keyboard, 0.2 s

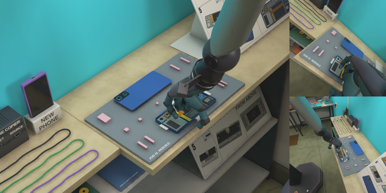R 52 797 843, 13 99 -12, -73 17 67, 40, tips 16 9 115, 15 84 117, 6 44 74, -9 40 66, -21 39 60. Camera 834, -4 64 76, 100 6 0

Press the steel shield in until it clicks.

> f1 x1
